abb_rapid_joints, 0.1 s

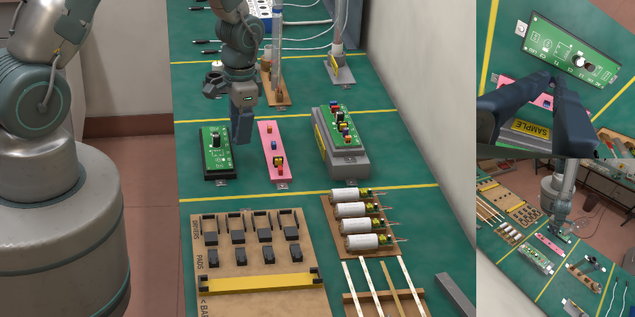R joints 6 37 118 0 26 23, 498 -48 854, -1 0 -100, 50 87 0, 11. Torso joints 197. Camera -552 -1065 1734, 60 59 -54, 69 -72 0
MoveAbsJ [6.0,36.5,118.1,0.4,25.7,23.5], vmax, fine, tool0;
g_MoveTo 11.1;
Set_torso [196.5];

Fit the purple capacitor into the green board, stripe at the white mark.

MoveAbsJ [6.2,35.0,121.6,0.5,23.7,48.7], vmax, fine, tool0;
g_MoveTo 6.5;
